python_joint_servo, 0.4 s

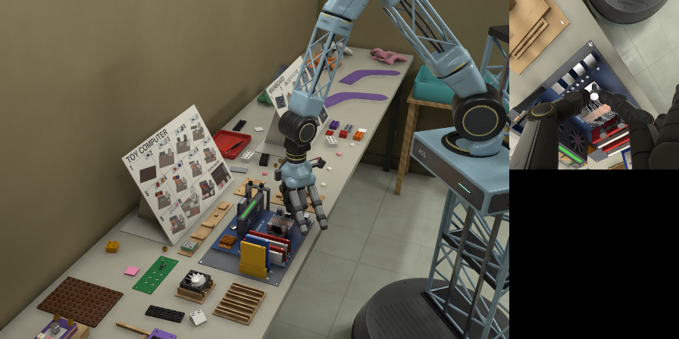R joints 31 37 20 127 -34 22 -80, 551 -120 67, -1 0 -100, -14 99 0, 13, tips 0 -19 176, 30 124 157, 0 17 178, -30 119 162. Torso joints 515. Camera 1098 1171 1015, -27 -82 -50, -95 30 1
arm.servo_j([0.545, 0.642, 0.358, 2.213, -0.600, 0.387, -1.395])
arm.gripper.move(0.013)
arm.move_thumb(0.000, -0.019, 0.176)
arm.move_index(0.030, 0.124, 0.157)
arm.move_middle(0.000, 0.017, 0.178)
arm.move_ring(-0.030, 0.119, 0.162)
torso.move(0.515)

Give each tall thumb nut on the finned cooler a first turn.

arm.servo_j([0.556, 0.645, 0.371, 2.213, -0.620, 0.390, -1.434])
arm.gripper.move(0.000)
arm.move_thumb(0.000, 0.013, 0.159)
arm.move_index(0.030, 0.116, 0.164)
arm.move_middle(0.000, -0.028, 0.150)
arm.move_ring(-0.030, 0.116, 0.164)
